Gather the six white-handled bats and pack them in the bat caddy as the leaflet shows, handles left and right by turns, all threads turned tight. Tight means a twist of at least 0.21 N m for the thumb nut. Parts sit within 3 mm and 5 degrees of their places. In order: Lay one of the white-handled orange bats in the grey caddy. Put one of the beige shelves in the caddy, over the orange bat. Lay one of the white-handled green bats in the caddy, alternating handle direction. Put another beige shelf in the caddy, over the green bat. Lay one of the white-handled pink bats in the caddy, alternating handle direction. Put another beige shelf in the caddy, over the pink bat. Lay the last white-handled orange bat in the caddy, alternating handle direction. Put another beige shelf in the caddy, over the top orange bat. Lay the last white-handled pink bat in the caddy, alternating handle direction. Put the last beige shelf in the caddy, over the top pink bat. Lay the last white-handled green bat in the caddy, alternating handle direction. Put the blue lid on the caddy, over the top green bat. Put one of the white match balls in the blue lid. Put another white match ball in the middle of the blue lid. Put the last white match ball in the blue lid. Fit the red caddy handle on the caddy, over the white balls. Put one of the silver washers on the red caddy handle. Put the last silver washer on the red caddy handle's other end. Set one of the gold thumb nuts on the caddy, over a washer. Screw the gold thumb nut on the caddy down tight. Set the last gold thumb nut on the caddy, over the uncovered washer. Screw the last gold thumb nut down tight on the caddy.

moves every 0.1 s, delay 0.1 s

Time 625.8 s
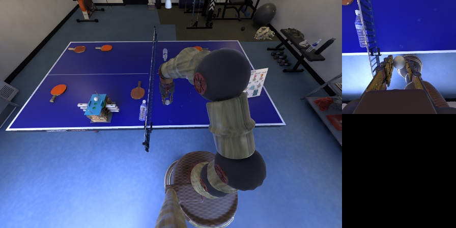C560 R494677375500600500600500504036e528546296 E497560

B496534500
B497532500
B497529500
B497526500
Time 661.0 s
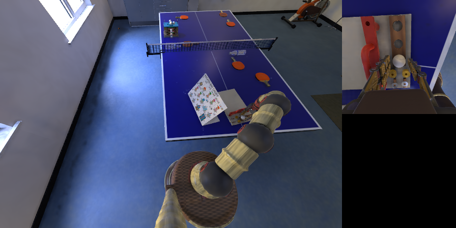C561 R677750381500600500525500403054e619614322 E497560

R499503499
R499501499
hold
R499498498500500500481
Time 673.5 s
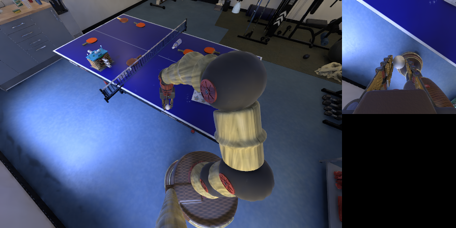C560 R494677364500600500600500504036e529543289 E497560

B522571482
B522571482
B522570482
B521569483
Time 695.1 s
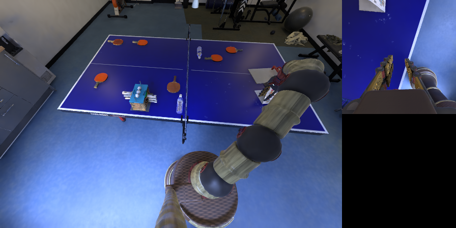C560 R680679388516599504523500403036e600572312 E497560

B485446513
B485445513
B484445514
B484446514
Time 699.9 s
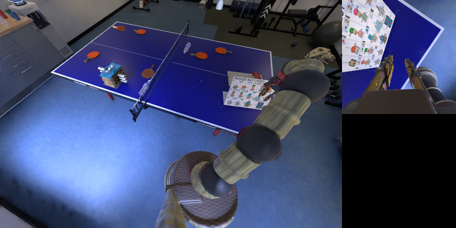C561 R680679388516599504523500403036e602572312 E497560

B493474506
B492471507
B491468508
B490466508
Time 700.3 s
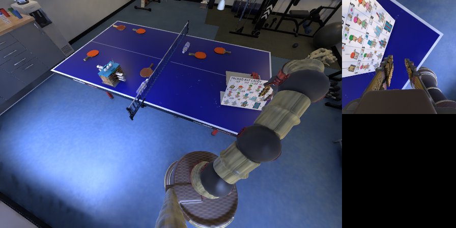C561 R680679388516599504523500403036e602572312 E497560

B490464508
B489462509
B489460510
B488458510
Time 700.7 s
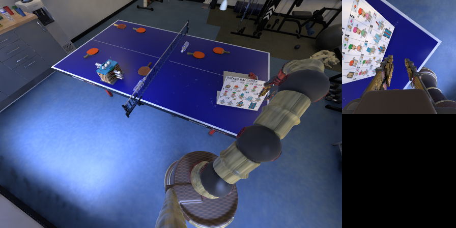C561 R680679388516599504523500403036e601572312 E497560

B487456510
B487455511
B487453511
B487451512
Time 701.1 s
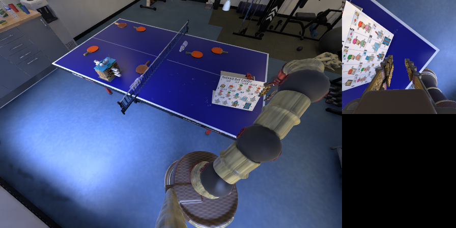C560 R680679388516599504523500403036e601572312 E497560

B486450512
B485449512
B485448512
B485447513
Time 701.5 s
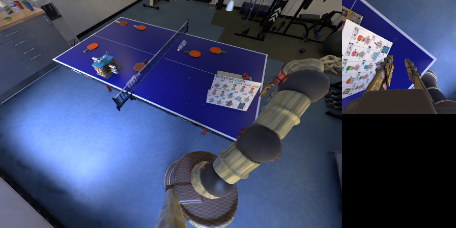C561 R679679388516599504523500403036e600572312 E497560

B485447513
B485446513
B485445513
B485445513
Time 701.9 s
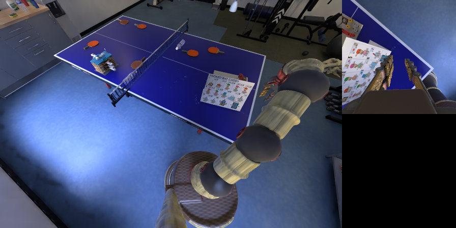C560 R679679388516599504523500403036e600572312 E497560

B485445513
B484444513
B484444513
B485445513
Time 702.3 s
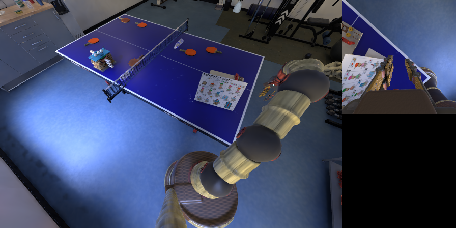C561 R679679388516599504523500403036e600572312 E497560

B485446513
B485446513
B485447513
B485448513
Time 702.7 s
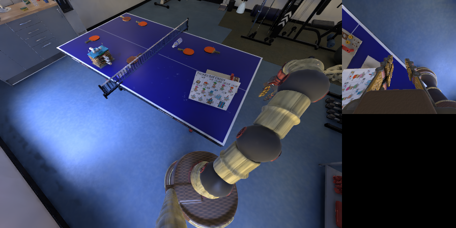C560 R679679388516599504523500403036e600572312 E497560

B486449512
B486450512
B486451512
B487452511
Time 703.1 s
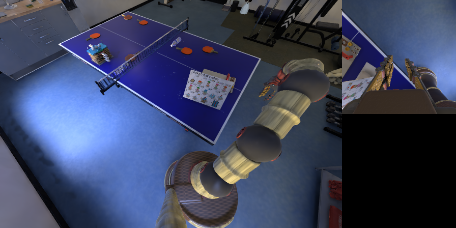C560 R679680388516599504523500403036e600572312 E497560

B487454511
B487455511
B488457510
B489459509
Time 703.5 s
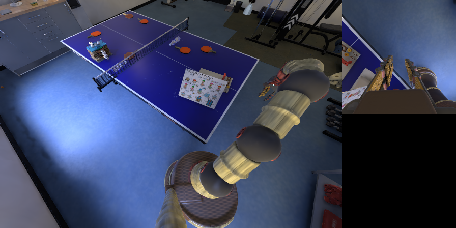C560 R679679388516599504523500403036e600572312 E497560

B489462509
B489464509
B490465509
B491467508
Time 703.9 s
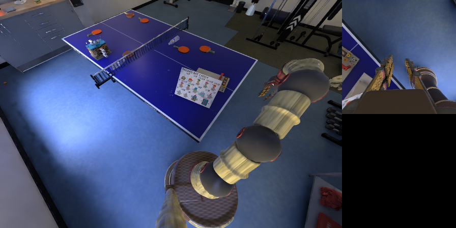C560 R679679388516599504523500403036e601572312 E497560

B492470507
B492473506
B493475506
B494478506
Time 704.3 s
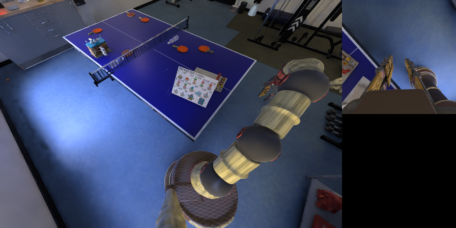C561 R679680388515599504523500403036e601572312 E497560

B494481505
B495483504
B496486503
B497489502
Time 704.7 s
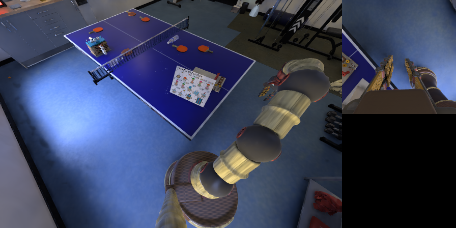C560 R679679388516599504523500403036e601572312 E497560

B498491502
B498494502
hold
B500497502
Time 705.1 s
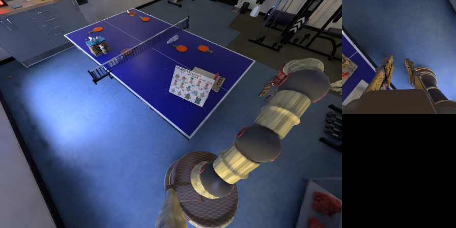C561 R679680388515599504523500403036e602572312 E497560

B501492508
B503485515
B504477523
B505470531
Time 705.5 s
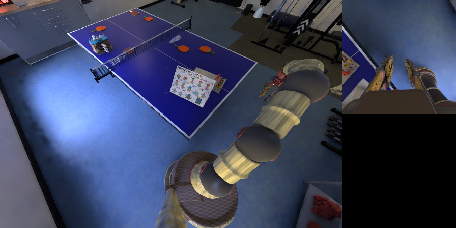C560 R680679388516599504523500403036e604572312 E497560

B506463538
B508456544
B509451549
B510447554
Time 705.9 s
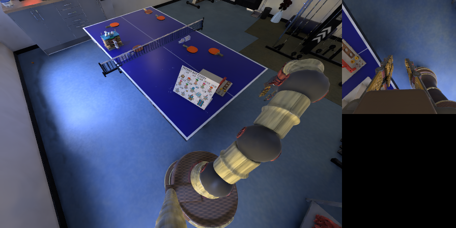C560 R680679388516599504523500403036e602572311 E497560

B511443558
B512439562
B512437564
B512436565
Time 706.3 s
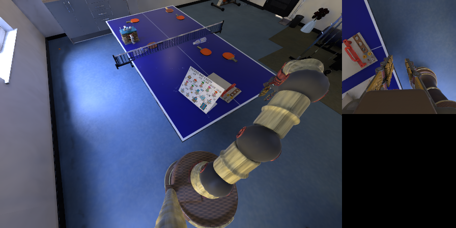C560 R680679389516599504523500403036e601572310 E497560

B513436564
B513437563
B512439562
B511442560
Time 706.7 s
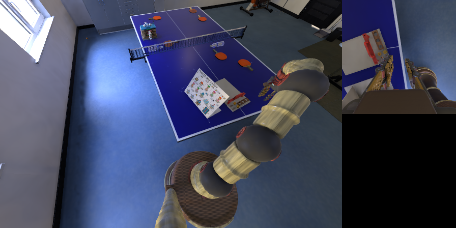C560 R679680388515599504523500403036e600572310 E497560

B510445556
B509449551
B508455545
B507461539
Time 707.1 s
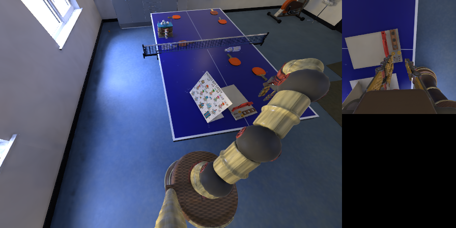C560 R679680388516599504523500403036e600572310 E497560

B506468532
B504475525
B503482518
B502490510
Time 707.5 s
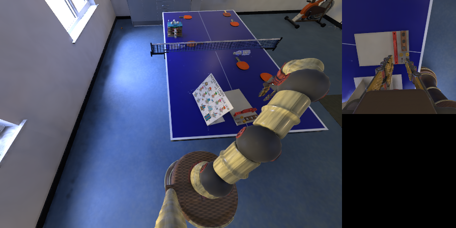C561 R678680388516599504523500403036e601571311 E497560

hold
hold
hold
hold
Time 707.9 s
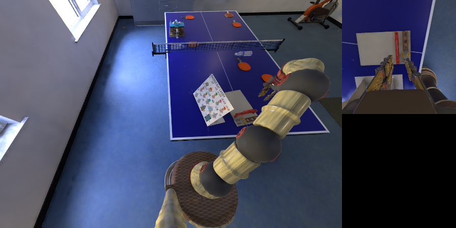C561 R679679388516599504523500403036e602571312 E497560

hold
R503503501
R505508503
R509517505
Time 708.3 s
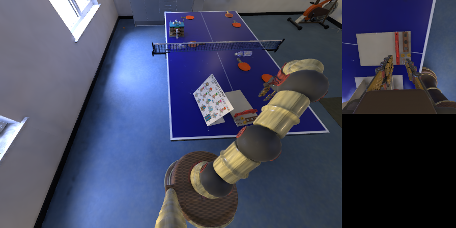C560 R680681389516599504523500403036e603572312 E497560

R513525508
R514535508
R512542507
R507546503
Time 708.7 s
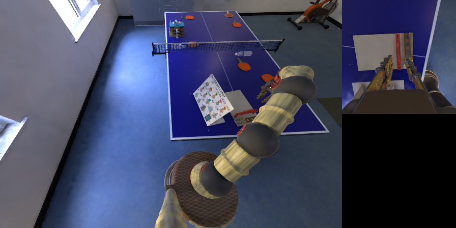C561 R686694392515599503523500403036e608583317 E497560

R503547501
R500547499
R499546498
R499542498
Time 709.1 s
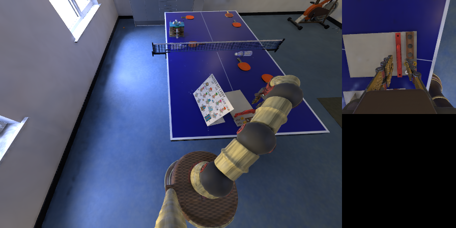C561 R687715393515599503522500403036e613596321 E497560

R499536498
R499525499
R498514499
R498504499
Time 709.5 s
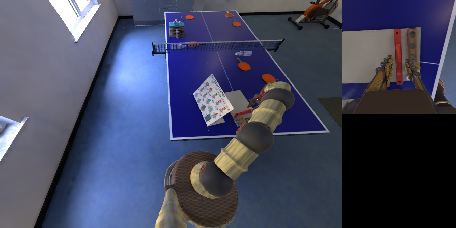C561 R687730393515599503523500403036e615605323 E497560

hold
R499498498
hold
R499499499
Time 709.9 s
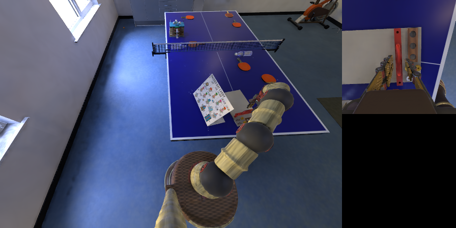C561 R687731393516599504523500403036e615606324 E497560

R499499499
R498501499
R498502499
R498503499
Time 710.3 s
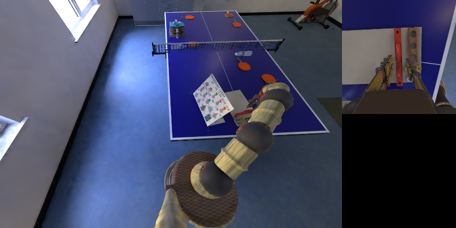C561 R687732393516599504523500403036e615607324 E497560

R498502499
R498503499
R498503499
R498503499
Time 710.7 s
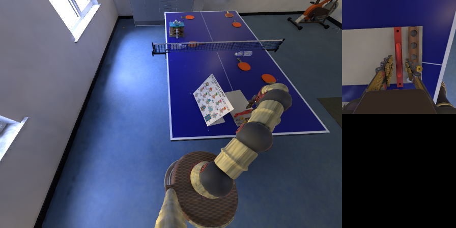C561 R687734393515599504523500403036e616608324 E497560

R499502499500500500500
R499502499
R499503499
R499503499
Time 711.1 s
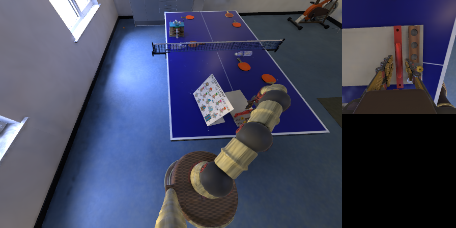C561 R687736393515599504523500403036e616610325 E497560

R499502499
R499501499
hold
hold
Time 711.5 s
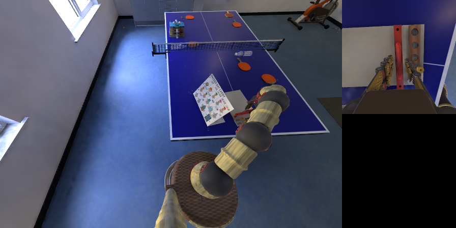C561 R687738393515599504523500403036e616611325 E497560

R499498499500500500464
hold
hold
hold
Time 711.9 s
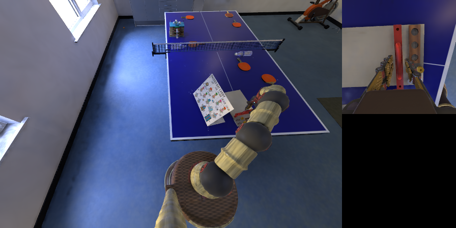C561 R687738393515599503523500403036e616611325 E497560

hold
hold
hold
hold
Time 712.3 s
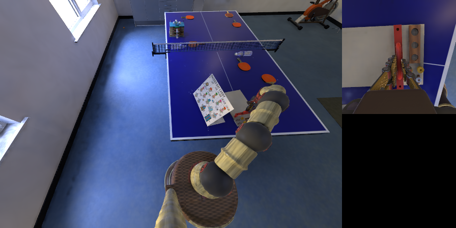C561 R687738393515599503523500403014e616611325 E497560

hold
hold
hold
hold
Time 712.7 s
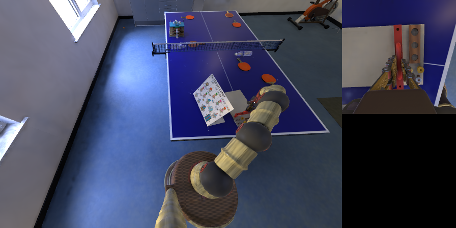C561 R687738393515599503523500403013e616611325 E497560

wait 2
R499491498
R499482498
R499468499
R499458499
R499449499
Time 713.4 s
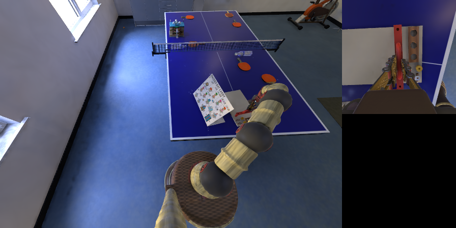C561 R687732393515599504523500403013e615606324 E497560

R499445498
R499442498
R499442499
R499442499
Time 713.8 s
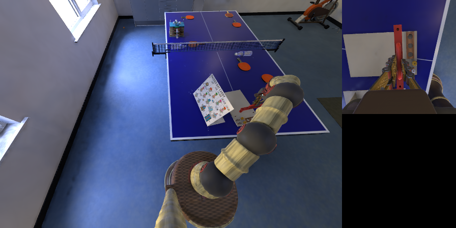C561 R687709393516599504523500403013e612593320 E497560

R499443499
R498442499
R494444498500499500500
R485449498500497500500
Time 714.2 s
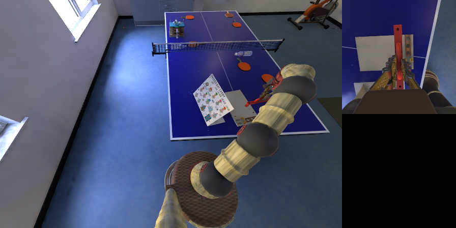C561 R686686393515599504523500403013e608581316 E497560

R474456497500495500500
R460470495499493500500
R451482494499491500500
R446491494499489501500
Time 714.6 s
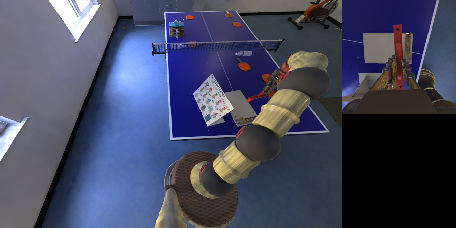C561 R676668392516599505529500404013e599568311 E497560

R445495494500488501500
R445497494500489501500
R445497494500489501500
R445496494500489501500
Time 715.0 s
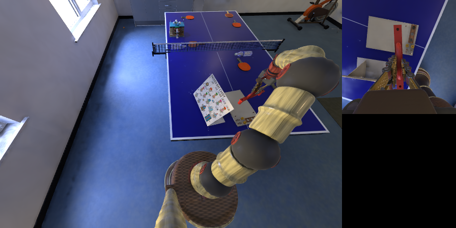C560 R654666390515599507545500411013e586557305 E497560

R444497494499489501500
R444496494499489501500
R444497494500489501500
R445497494500489501500
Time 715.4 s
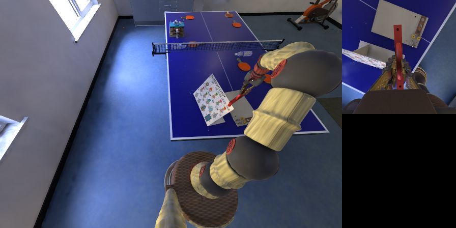C560 R630665388513599509559499419013e575549299 E497560

R445497493500489501500
R445496494500488501500
R445496494500488501500
R445496494500489501500
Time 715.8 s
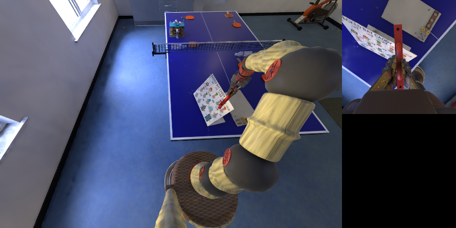C560 R607665386511599512572500431013e564544293 E497560

R445497494500489501500
R445497494500489500500
R445497494499489501500
R445496494499489501500
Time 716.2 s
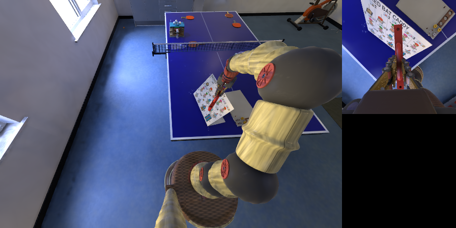C560 R583664384510599514583500444013e556540287 E497560

R445497495500488501500
R445497495500488501500
R445497494500489501500
R446497494500489501500
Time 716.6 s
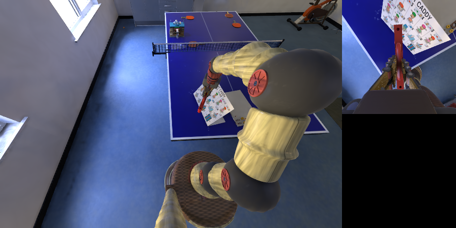C560 R560664382508599514591499459013e549539283 E497560

R446497494500489501500
R446496495500489502500
R446497495500489502500
R446497494500488501500
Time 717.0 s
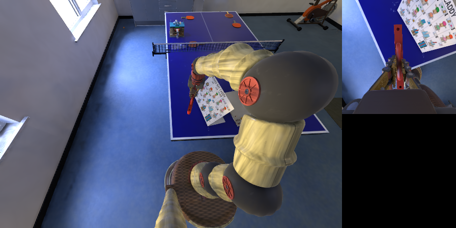C560 R536663379505599516597499474013e543538280 E497560

R446497494500488501500
R446496494500489501500
R448496495500489501500
R453496496500490501500
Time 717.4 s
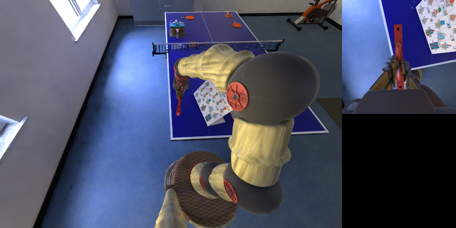C560 R513662377503599516600499491013e538538280 E497560

R460497496499492502500
R472497497500494502500
R483497498500496501500
R493498499
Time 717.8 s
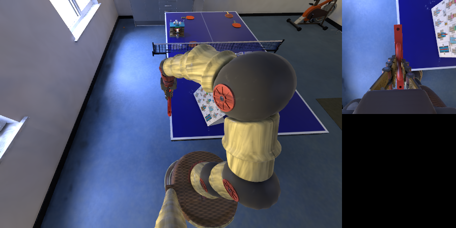C560 R495662375500599516600499503013e533539281 E497560

hold
hold
hold
hold
